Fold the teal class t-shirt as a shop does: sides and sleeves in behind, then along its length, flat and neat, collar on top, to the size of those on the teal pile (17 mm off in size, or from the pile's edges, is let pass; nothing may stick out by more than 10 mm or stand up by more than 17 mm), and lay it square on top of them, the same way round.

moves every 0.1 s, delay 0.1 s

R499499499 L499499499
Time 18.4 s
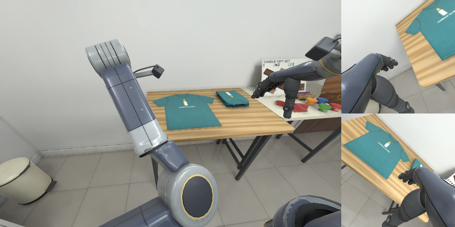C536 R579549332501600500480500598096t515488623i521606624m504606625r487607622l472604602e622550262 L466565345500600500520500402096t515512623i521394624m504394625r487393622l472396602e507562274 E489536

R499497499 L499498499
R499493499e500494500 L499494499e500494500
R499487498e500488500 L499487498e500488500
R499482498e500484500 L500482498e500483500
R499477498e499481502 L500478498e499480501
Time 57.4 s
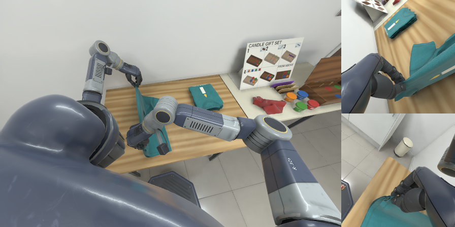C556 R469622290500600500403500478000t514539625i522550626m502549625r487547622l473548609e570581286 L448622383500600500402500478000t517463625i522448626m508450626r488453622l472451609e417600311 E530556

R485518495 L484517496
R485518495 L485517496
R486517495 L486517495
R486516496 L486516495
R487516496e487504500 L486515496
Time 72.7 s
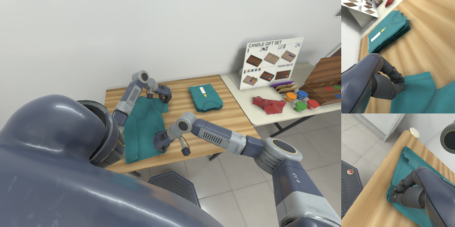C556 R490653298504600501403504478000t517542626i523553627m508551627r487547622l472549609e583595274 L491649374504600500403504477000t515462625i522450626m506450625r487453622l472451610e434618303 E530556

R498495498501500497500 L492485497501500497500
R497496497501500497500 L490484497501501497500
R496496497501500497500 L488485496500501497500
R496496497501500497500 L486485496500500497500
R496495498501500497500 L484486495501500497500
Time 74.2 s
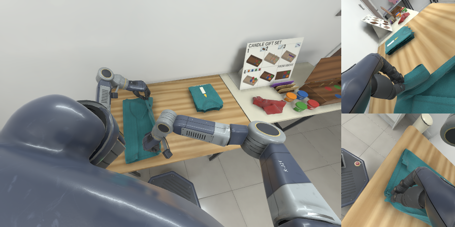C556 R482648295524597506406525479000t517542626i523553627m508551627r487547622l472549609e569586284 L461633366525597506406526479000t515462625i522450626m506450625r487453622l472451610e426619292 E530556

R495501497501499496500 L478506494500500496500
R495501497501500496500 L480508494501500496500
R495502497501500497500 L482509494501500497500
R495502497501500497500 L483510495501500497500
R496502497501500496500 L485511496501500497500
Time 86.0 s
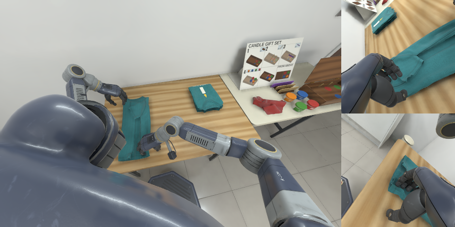C556 R474654295495600499403495478057t515511624i521581626m504585626r488584622l473586609e573600275 L425632356500600500402500478031t515476624i521431625m504430625r487430621l473428609e414613287 E530556

R498502498i501500500
R498502498
R497502498i501503500
Ri500504500m500502500
Ri500505500
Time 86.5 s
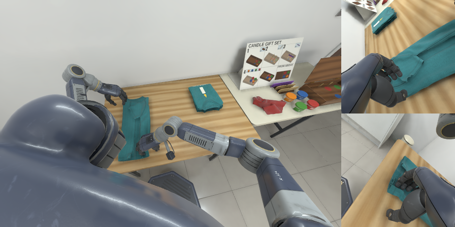C556 R472654294495600499403495478054t515511624i521578625m504581625r488584622l473586609e571600276 L425632356500600500402500478031t515476624i521431625m504430625r487430621l473428609e414613287 E530556

Ri500505500
Rm500502500
Ri500504500m500502501
hold
Ri500503500
hold
Rm500502500
R502501499
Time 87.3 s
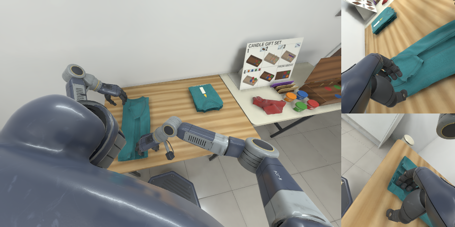C556 R472654294495600500403495478057t515511624i521584625m504583625r488584622l473586609e571600276 L425632356500600500402500478031t515476624i521431625m504430625r487430621l473428609e414613287 E530556

R503501499i500502501
R504502499
R504502499
R505502499i500499500
R506502499m500499500
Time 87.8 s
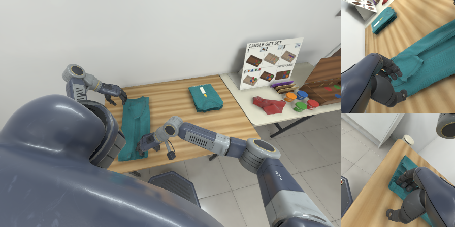C556 R473654294495600500403495478060t515511624i521587626m504586625r488584622l473586609e572600275 L425632356500600500402500478031t515476624i521431625m504430625r487430621l473428609e414613287 E530556

R507501500i500497500m500498500
R507502500i500496500
R507502500m500497500
R508502500i500496499
R508502500m501497500
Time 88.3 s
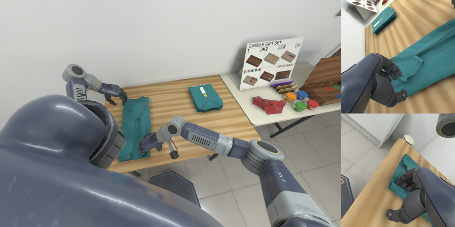C556 R476654295495600499403495478059t515511624i521585626m504585625r488584622l473586609e574600274 L425632356500600500402500478031t515476624i521431625m504430625r487430621l473428609e414613287 E530556

R508502500i500496500
R508502500
R508502500m500498500
R508502500
R508502500
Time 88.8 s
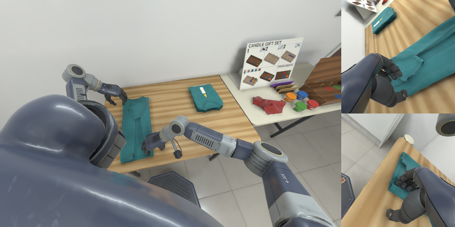C556 R480654296495600499403495478057t515511624i521583625m505583625r488584622l473586609e577601273 L425632356500600500402500478031t515476624i521431625m504430625r487430621l473428609e414613287 E530556

R507502500i500498500
R507502500
R507503499m499499500
R507503499
R506502500
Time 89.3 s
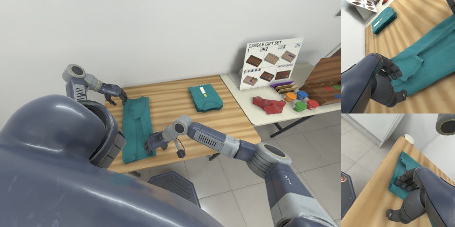C556 R483654296495600499403495478057t515511624i521583625m504583625r488584622l473586609e579601272 L425632356500600500402500478031t515476624i521431625m504430625r487430621l473428609e414613287 E530556

R506502500
R506502500
hold
R503503499
Ri500499500
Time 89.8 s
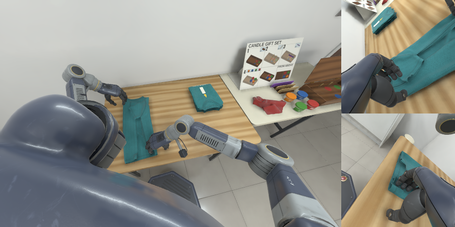C556 R484654297495600499403495478057t515511624i521583625m504583625r488584622l473586609e580601271 L425632356500600500402500478031t515476624i521431625m504430625r487430621l473428609e414613287 E530556

Rm501499500
hold
R501499499500500500500t500499500
R501497499500500499500
R502494498
R501490498
R500487499m500501500
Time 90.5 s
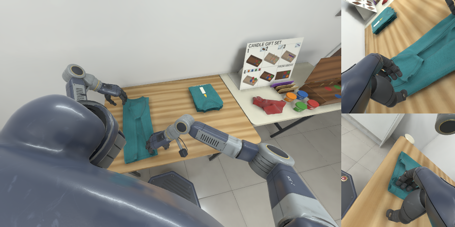C556 R485653296496600499403496478057t515510624i521582625m504583625r488584622l473586609e581601271 L425632356500600500402500478031t515476624i521431625m504430625r487430621l473428609e414613287 E530556

R500484499i500501500
R500483499
R500483499
R500483499
R500485498e501490506
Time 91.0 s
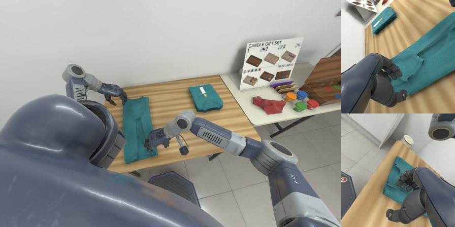C556 R485644297496600499403496478058t515510624i521583625m504583625r488584622l473586609e581598273 L425632356500600500402500478031t515476624i521431625m504430625r487430621l473428609e414612287 E530556

R500486498e501491506
R501488499
R501491499
R500495499
hold
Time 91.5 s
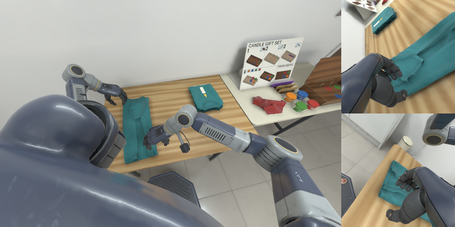C556 R485637296496600499403496478058t515510624i521583625m504583625r488584622l473586609e582594275 L425632356500600500402500478031t515476624i521431625m504430625r487430621l473428609e414612287 E530556

hold
hold
B498500503
B494500512
R500499498 B488501524
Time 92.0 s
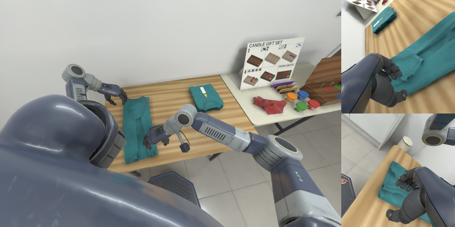C556 R484637296496600499403496478058t515510624i521583625m504583625r488584622l473586609e582594275 L425632356500600500402500478031t515476624i521431625m504430625r487430621l473428609e414612288 E530556

B482501536
R498499497501500499500 B477500546
B473500555
B469500563
B466500569
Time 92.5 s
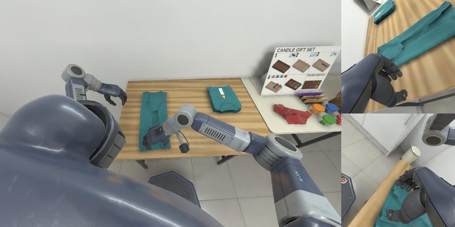C556 R484637296497600500403497478058t515510624i521583625m504583625r488584622l473586609e584593274 L424632356500600500402500478031t515476624i521431625m504430625r487430621l473428609e417612290 E530556

B464500573
B463500575
B462500575
B463500574
B465500571
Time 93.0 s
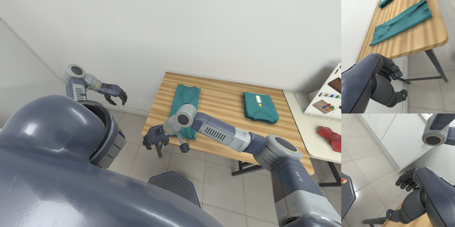C556 R485637296497600500403497478058t515510624i521583625m504583625r488584622l473586609e582593275 L425632356500600500402500478031t515476624i521431625m504430625r487430621l473428609e415612287 E530556

B468500565
B472500557
B476500549
B481500540
B486501529
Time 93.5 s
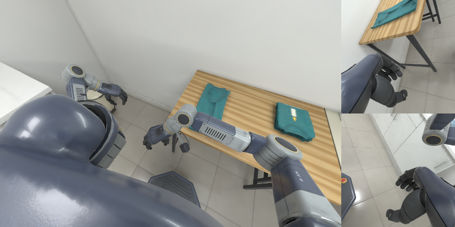C556 R485637297497600500403497478058t515510624i521583625m504583625r488584622l473586609e584594275 L425632356500600500402500478031t515476624i521431625m504430625r487430621l473428609e416613290 E530556

B492501516
hold
hold
hold
hold
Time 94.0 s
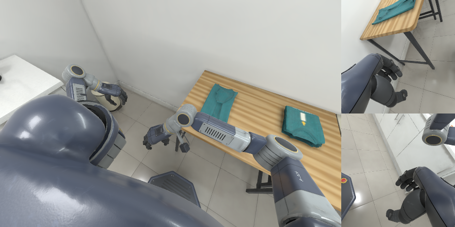C556 R485637297497600500403497478058t515510624i521583625m504583625r488584622l473586609e582594276 L425632356500600500402500478031t515476624i521431625m504430625r487430621l473428609e414612288 E530556

hold
hold
hold
hold
hold
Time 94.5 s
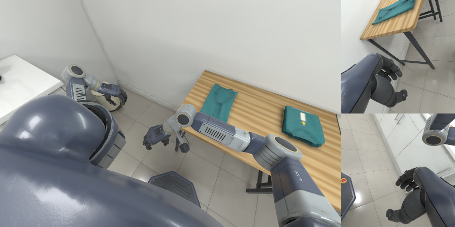C556 R484637296497600500403497478058t515510624i521583625m504583625r488584622l473586609e582594276 L425632356500600500402500478031t515476624i521431625m504430625r487430621l473428609e414612287 E530556

E488498
E462496
E428492
E401489
E388488
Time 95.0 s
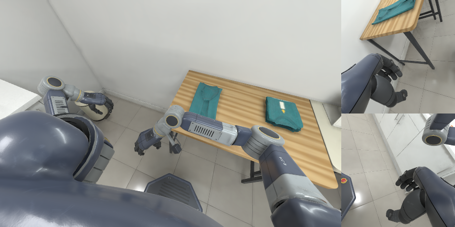C555 R473637292497600499409497460058t515510624i521583625m504583625r488584622l473586609e572594290 L403633339500600500408500460031t515476624i521431625m504430625r487430621l473428609e405613270 E519555

E395489
E420492
hold
hold
hold
